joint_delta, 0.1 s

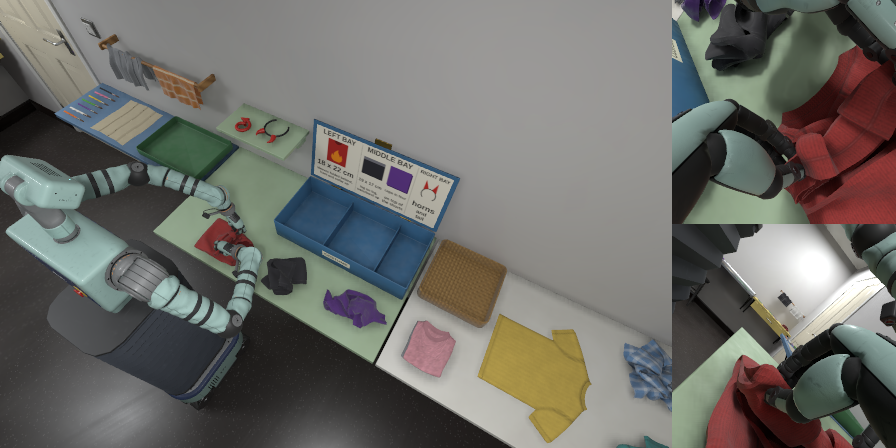R joints 8 41 -28 97 131 -72 -69, 329 -131 58, 0 57 -82, 0 82 57, 2, tips 13 35 103, 16 50 105, 4 49 105. L joints 83 3 -97 53 117 -51 -17, 441 -129 58, 0 24 -97, 0 97 24, 1, tips 14 -34 103, 18 -48 105, 3 -48 104. Torso joints 324. Base. Camera -81 -924 1385, 48 28 -83, 51 -86 1

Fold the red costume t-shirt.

R500500501495503497497498t504526486i500478490m499490495 L498492501488500500496499t503473486i499519491m501508496 B500500500
